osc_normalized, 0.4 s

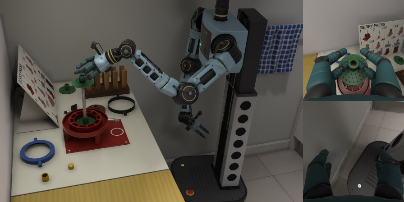R 44 -188 489, -51 -47 -72, -56 82 -13, 112, tips 19 -66 131, 19 66 131, -19 66 131, -19 -66 131. L 708 295 1149, 86 -7 -50, -9 -100 -1, 29, tips 19 23 131, 19 -23 131, -19 -18 131, -19 18 131. Base. Camera 593 1684 1857, -11 -85 -52, -99 11 3

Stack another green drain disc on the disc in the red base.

[0.000, 0.000, 0.000, 0.000, 0.000, 0.000, -1.00, 0.000, 0.000, 0.000, 0.000, 0.000, 0.000, 0.000, 0.000, 0.000, 0.000, 0.000, 0.000, -0.004, 0.002, -0.264, 0.000, 0.000, 0.000, 0.47, 0.000, 0.000, 0.000, 0.000, 0.000, 0.000, 0.000, 0.000, 0.000, 0.000, 0.000, 0.000, 0.000, 0.000, 0.000]
